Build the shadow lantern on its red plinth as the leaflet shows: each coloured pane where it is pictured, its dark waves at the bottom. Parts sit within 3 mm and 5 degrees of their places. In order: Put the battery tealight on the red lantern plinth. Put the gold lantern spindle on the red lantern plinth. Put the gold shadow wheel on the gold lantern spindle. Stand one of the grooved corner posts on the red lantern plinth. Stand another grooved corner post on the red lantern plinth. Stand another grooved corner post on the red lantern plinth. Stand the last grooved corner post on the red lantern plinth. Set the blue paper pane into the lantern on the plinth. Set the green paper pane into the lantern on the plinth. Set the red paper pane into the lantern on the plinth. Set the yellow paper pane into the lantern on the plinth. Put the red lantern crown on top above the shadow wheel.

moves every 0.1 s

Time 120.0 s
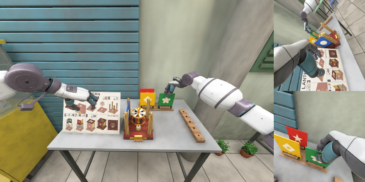C528 R568605425468595501501499600004t521545653i534570655m509568655e635574295 L429579350485591538407500463051t521477653i534407655m509406655e335550244 E500529

Rt500505500i500495500m500499500
Rt500501500m500499500
Rt500505498i499499499m500497498
Rt501509497i499497498m499494497
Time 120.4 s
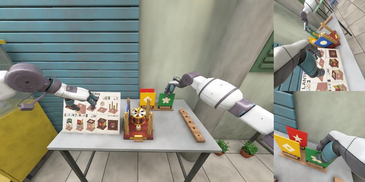C528 R568605425468595501501499600001t521546653i534568655m509567655e635574295 L429579350485591538407500463051t521477653i534407655m509406655e335550245 E500529

Rt501512496i498496498m499493497
hold
hold
R500493500
R500485500
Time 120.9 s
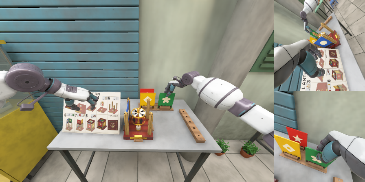C528 R568603425468595501501499600000t521547653i533567654m509567655e635573295 L429579350485591538407500463051t521477653i534407655m509406655e335550244 E500529

R500473500
R500464499e501483505
R500455499e500478507
R500450498e499478507
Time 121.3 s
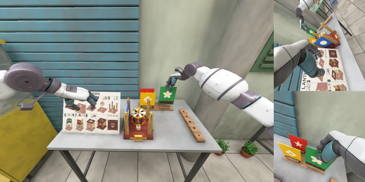C528 R568586424468595501501499600000t521547653i533568654m509566655e635567297 L429578350485591538407500463051t521477653i534407655m509406655e335550245 E500529

R497448493e500478505
R493450487e502479502
R489450482
R486452478
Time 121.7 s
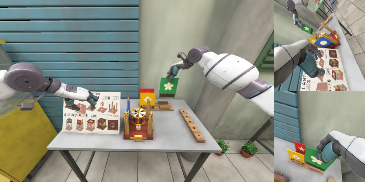C528 R565567419468595502502499600000t521547653i533568654m509566655e636558298 L429578350485591538407500463051t521477653i534407655m509406655e335550244 E500529

R483454477
R481455476
R478457476e497478505
R475458476
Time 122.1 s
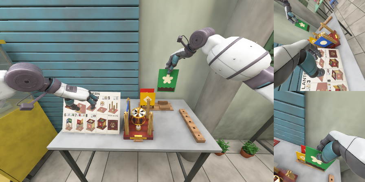C528 R556545408468595502502499600000t521547653i533568654m509566655e636550299 L429578350485591538407500463051t521477653i534407655m509406655e335550244 E500529

R471460476499500500500
R468463476
R464467477498499500500
R460472478e482481514
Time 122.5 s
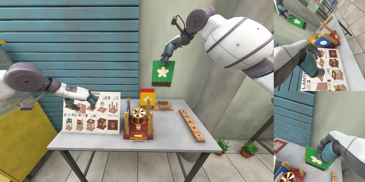C528 R541529397468595501502500600000t521547653i533568654m509566655e631542303 L429578350485591538407500463051t521477653i534407655m509406655e335550245 E500529

R455479481e481483514
R452487483e479487515
R450499487e474494518
R449508492e474498517
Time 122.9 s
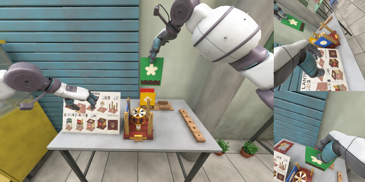C528 R523525391468595500502500600000t521547653i533568654m509566655e622536310 L429578350485591538407500463051t521477653i534407655m509406655e335550245 E500529

R453523497
R461534500
R475540501
R488539501
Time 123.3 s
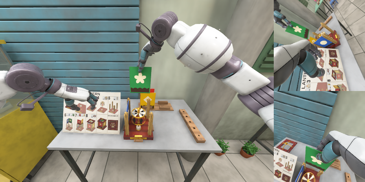C528 R506541390468595500501500600000t521547653i533568654m509566655e614542315 L429579350485591538407500463051t521477653i534407655m509406655e335550244 E500529

R497531500t500510497m500494497e504516498
R500521500e505509497
R500509500
hold
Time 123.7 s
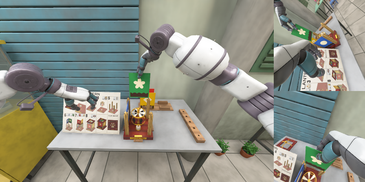C528 R505548390468595500501500600000t521547653i533568654m509566655e615547314 L429578350485591538407500463051t521477653i534407655m509406655e335550244 E500529

hold
R500500500
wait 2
R499502500502499500500
R497504500503497500500
